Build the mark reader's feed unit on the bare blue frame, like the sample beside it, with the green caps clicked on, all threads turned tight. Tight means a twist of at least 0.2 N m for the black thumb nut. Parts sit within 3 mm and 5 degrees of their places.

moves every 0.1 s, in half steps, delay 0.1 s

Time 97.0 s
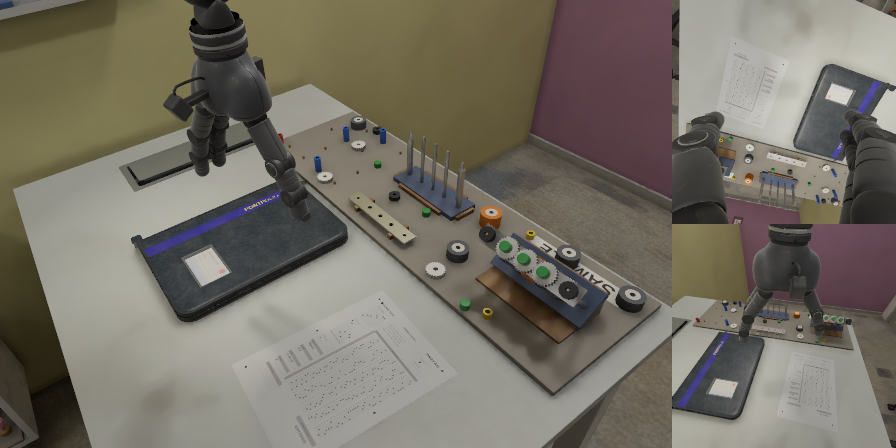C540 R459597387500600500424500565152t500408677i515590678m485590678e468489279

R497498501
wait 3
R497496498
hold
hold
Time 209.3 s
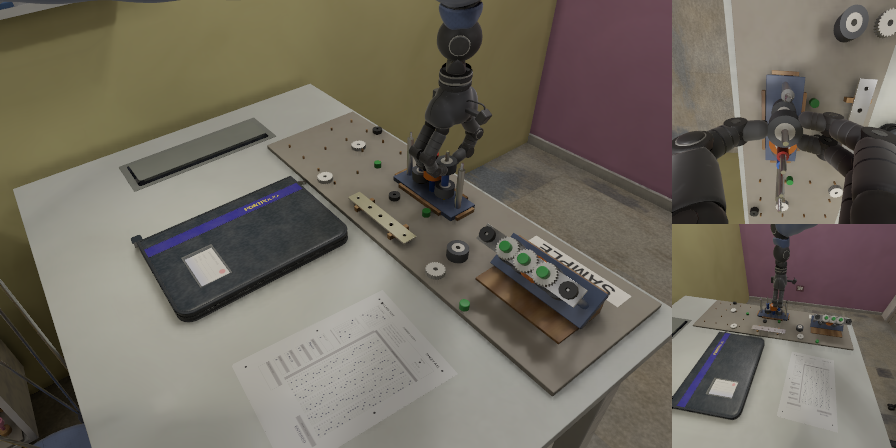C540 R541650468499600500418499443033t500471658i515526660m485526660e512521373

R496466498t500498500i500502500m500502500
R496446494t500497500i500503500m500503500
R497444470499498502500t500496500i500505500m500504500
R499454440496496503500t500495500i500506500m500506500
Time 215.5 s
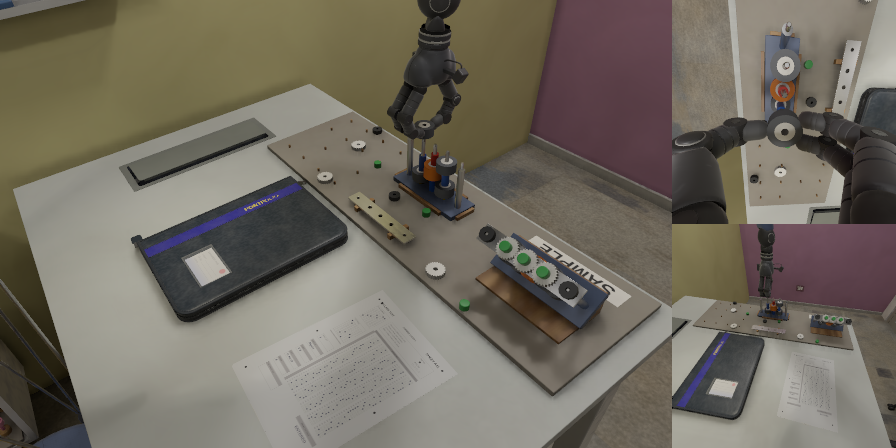C540 R530638483493600496418492443032t500471659i515526660m485525660e510518387

R498504499
R496504498
R496506498e496500509
R498514499
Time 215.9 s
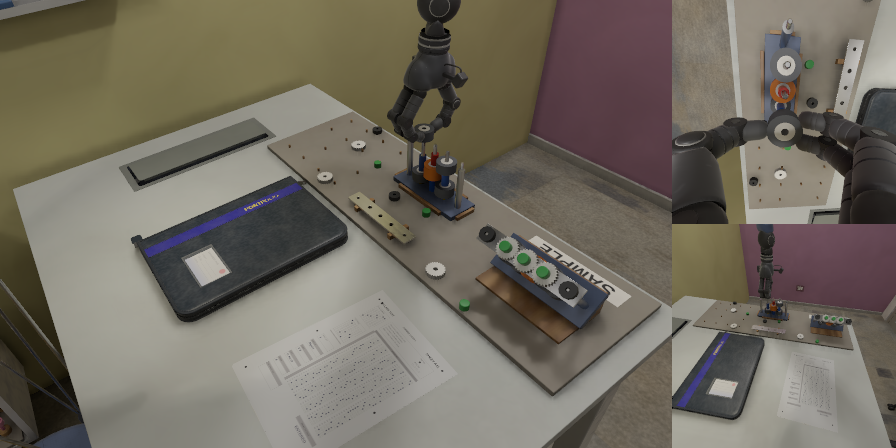C540 R530640483493600496418492443032t500471659i515526660m485525660e510518387

R498524499
R497532496
R498530499
R496524498
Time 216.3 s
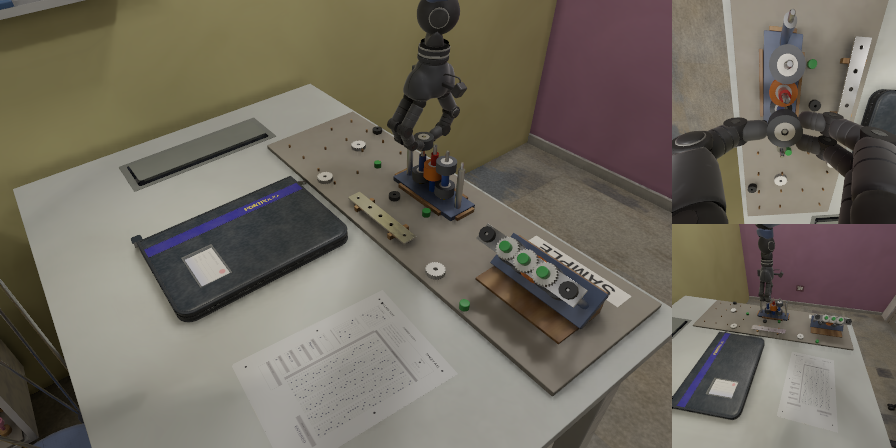C540 R530646483493600496418492443032t500471659i515526660m485525660e510520389

R496516498
R496506498
hold
hold
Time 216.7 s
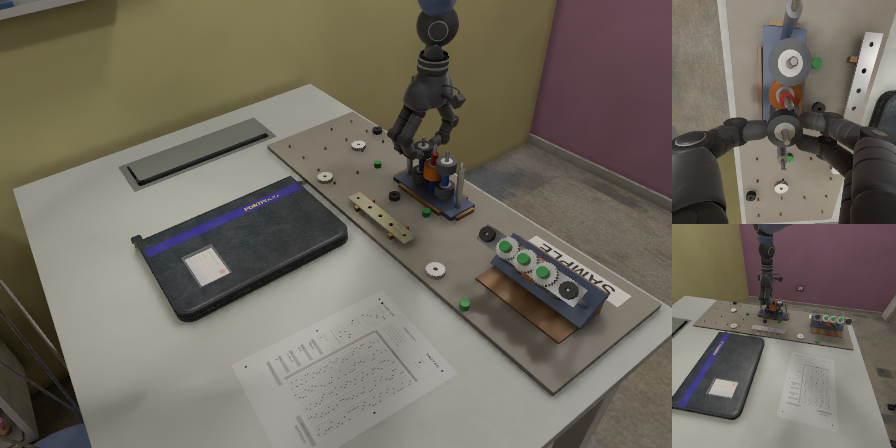C540 R530650483493600496418492443032t500471659i515526660m485525660e509522390

R498494499t500503498i500497499
R498488499t500501500i500499500m500499500
R496466498t500499500i500501500m500501500
R494442495t500498500i500502500m500502500
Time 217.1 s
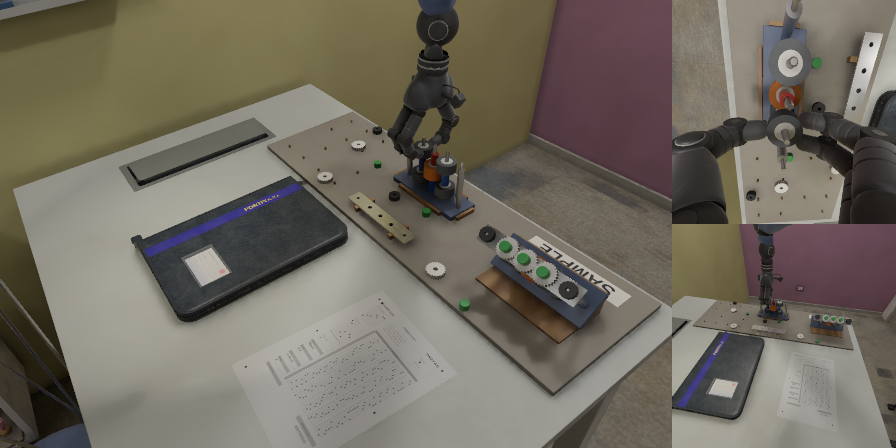C540 R530648483493600496418492443033t500470659i515526661m485525660e510521389

R483434479t500497500i500504500m500504500
R467440462501500498500t500496500i500505500m500505500
R452466447502500496500t500496500i500506500m500506500
R447494440t500499499m500505500e505496438
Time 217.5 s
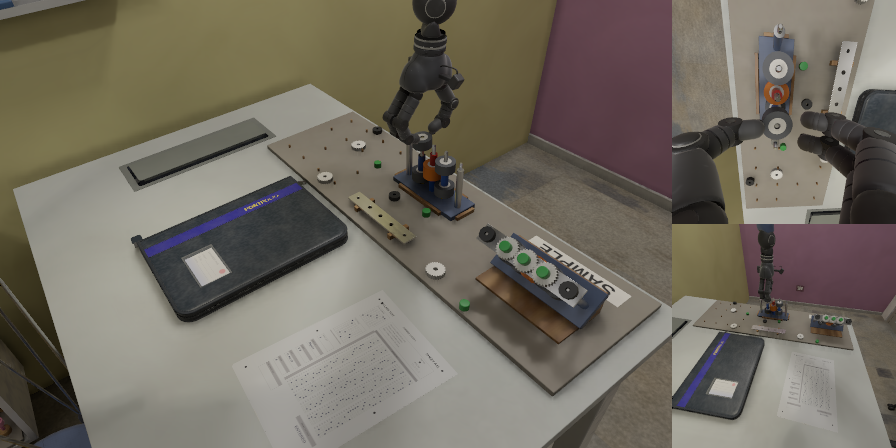C540 R525636478495600497418494443042t500465659i515530661m485530660e512517376

R448522441501500498500
R452540447
R458552452502500501500t500501500i500500499
R461558455503500499500
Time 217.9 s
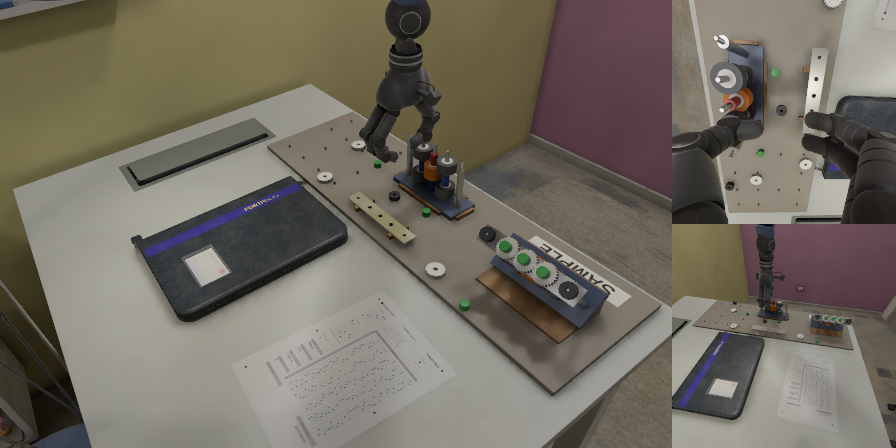C540 R515642465497600498418496443047t500464659i515533661m485533660e512519365

R463560456
R464558459
R470550464503500499500
R478536472
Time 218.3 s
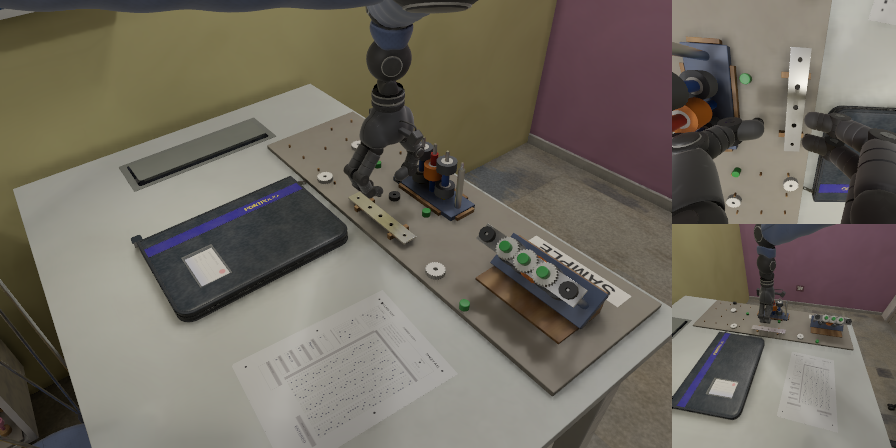C540 R507656456498600499418497443046t500465659i515533660m485534660e512522360

R488516483
R494502495
hold
hold
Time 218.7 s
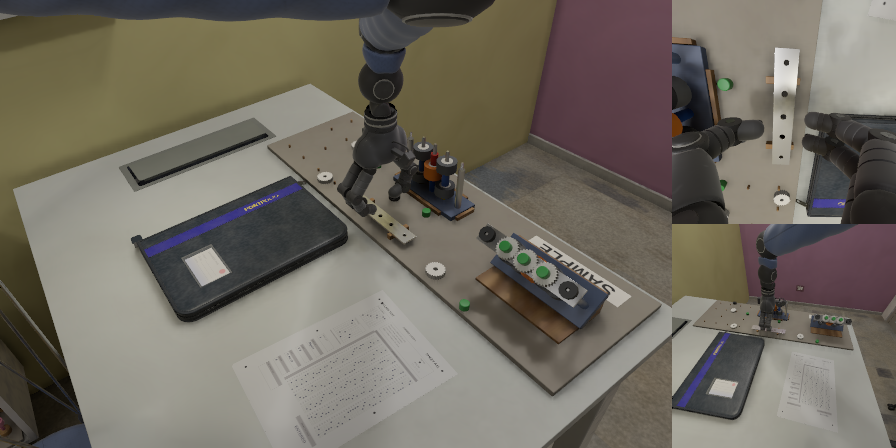C540 R505660454498600500418498443046t500465659i515533660m485534660e512523359

R498502499t500503500i500497500m500496500
R496510498t500501500i500499500m500498499
R496516500t500505498i500495498m500495498
R497520501t500503499i500499499m500498499
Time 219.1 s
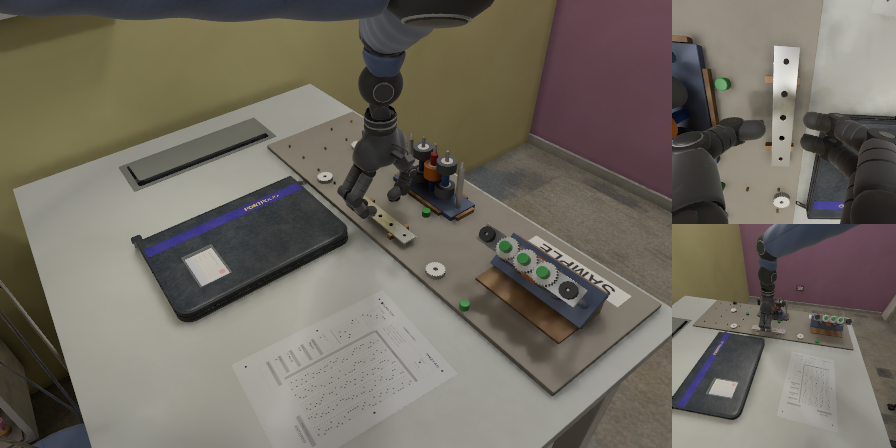C540 R505663454498600500418498443042t500467658i515531660m485531660e512523360

R498522499t500507498i500496499m500496499
R499522497t500501501i500500501m500500501e500502518
R499522497t500499501m500501501e500506520
R498520499e500508515
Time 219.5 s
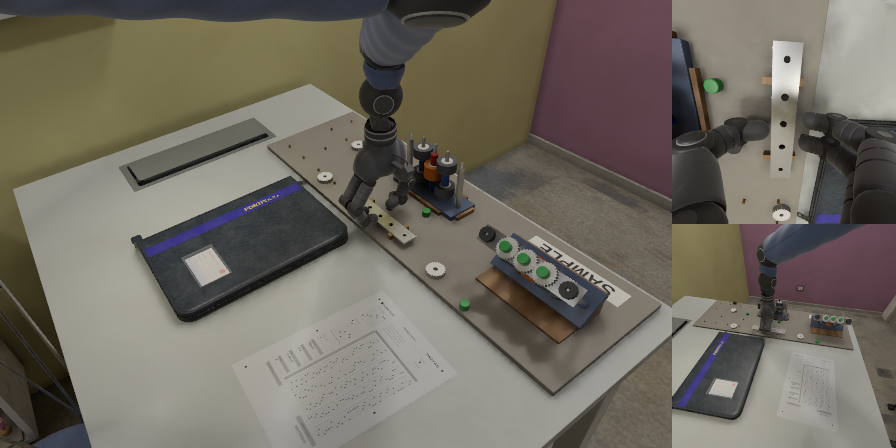C540 R505668454498600499418498443036t500471658i515529659m485529660e512524363

R497516496e499508511
R496510500
R496504498
hold
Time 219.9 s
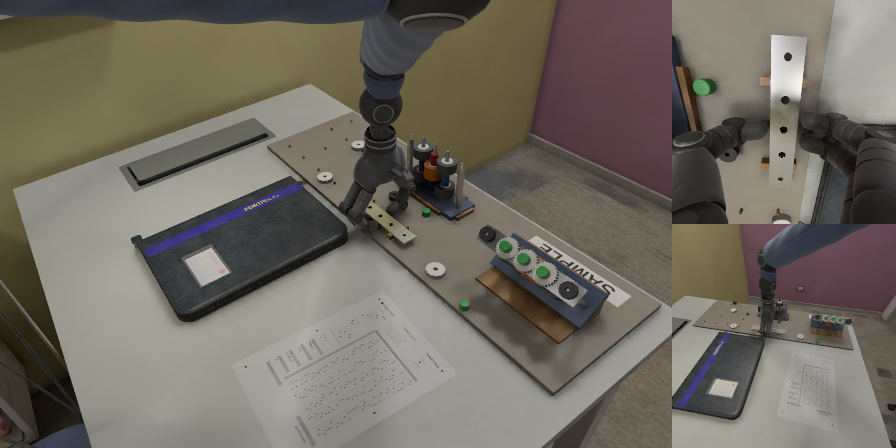C540 R505672454498600500418498443038t500469658i515529660m485530660e512525364

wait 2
Rt500505500i500496500m500495500
hold
Ri500496500
Rt500503500i500496500m500495500
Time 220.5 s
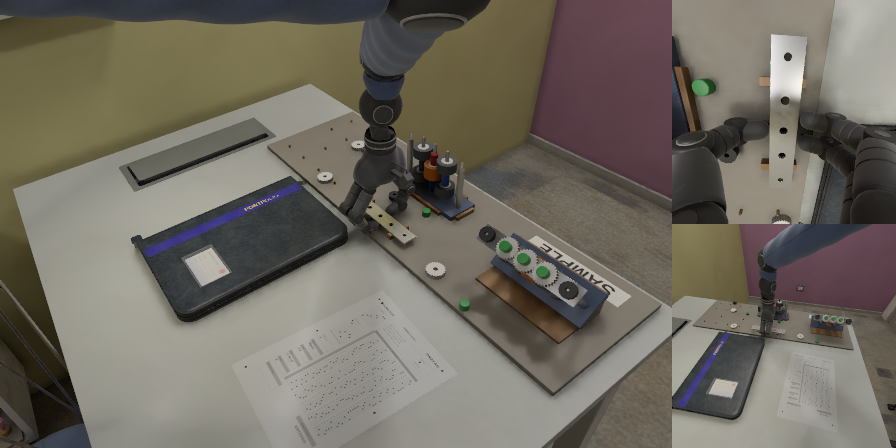C540 R505672454498600500418498443031t500473658i515526660m485526660e512525364

Rt500497500i500496500m500501500
Rt500499500i500499500m500499500
Rt500502498i500499499m500498499
Rt500506497i500498498m500496498
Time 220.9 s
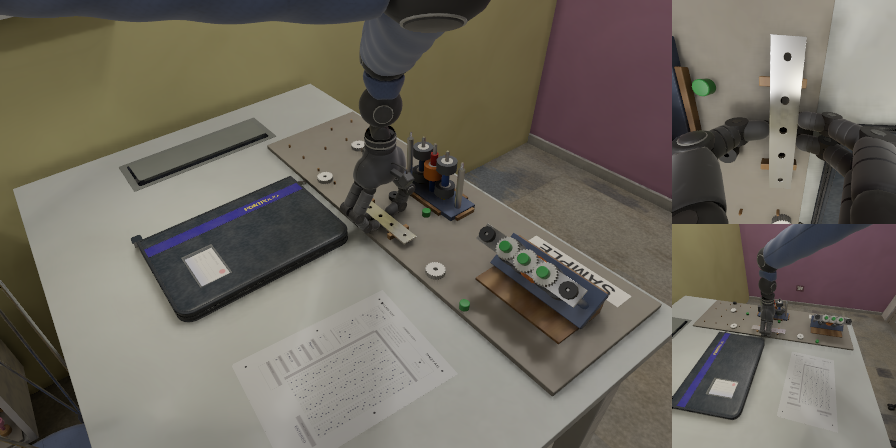C540 R505672454498600500418498443031t500471659i515524660m485525660e512525364

R498488499m500496498
R498472499t500506498i500496499m500495498
R506454505t500505499
R519438516
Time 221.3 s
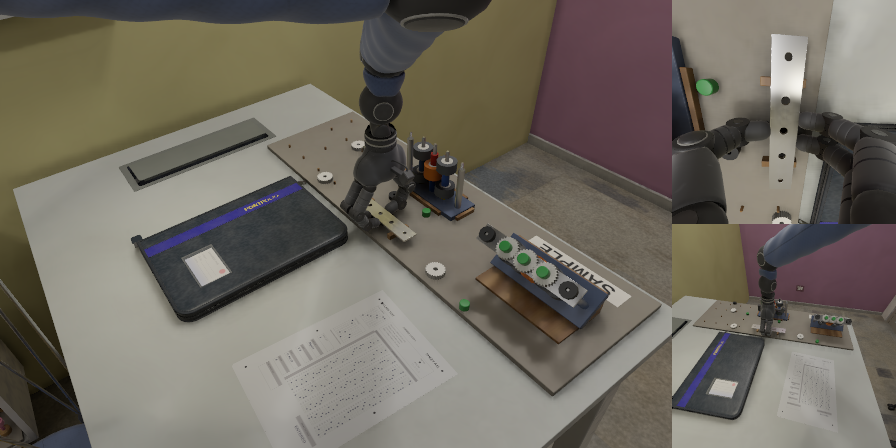C540 R505668454498600500418498443028t500474657i515524659m485524659e512524362

R531426523i500495499m500495499
R536422528
R539420529
R537420529498500499500
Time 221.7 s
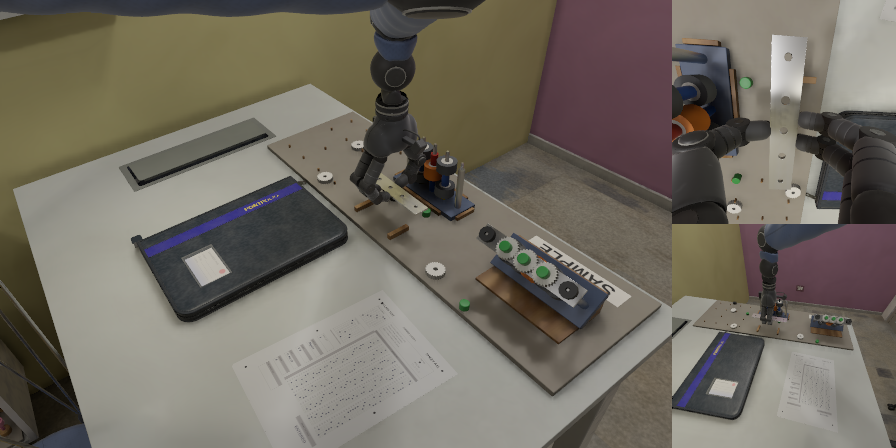C540 R513653459498600500418498443028t500474658i515524660m485524660e512521361

R543424531e502482525
R547434535e498482532
R556454541e499490546
R562482547e497498563
